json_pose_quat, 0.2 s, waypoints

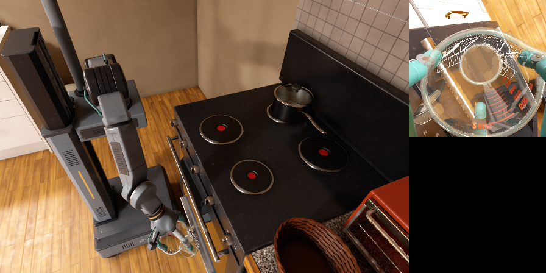R 170 -626 809, 33 -30 -89, -36 83 -42, 97, tips 0 -55 147, 50 32 146, -45 31 147. Camera 113 -1005 1656, 26 67 -69, 93 -36 0
{"arm": {"position": [0.170, -0.626, 0.809], "rotation": [0.132, -0.218, 0.948, -0.189], "gripper": 0.097, "thumb": [0.000, -0.055, 0.147], "index": [0.050, 0.032, 0.146], "middle": [-0.045, 0.031, 0.147]}}

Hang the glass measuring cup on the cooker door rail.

{"arm": {"position": [0.200, -0.627, 0.759], "rotation": [0.183, -0.218, 0.943, -0.175], "gripper": 0.081, "thumb": [0.001, -0.048, 0.147], "index": [0.022, 0.021, 0.143], "middle": [-0.018, 0.022, 0.142]}}
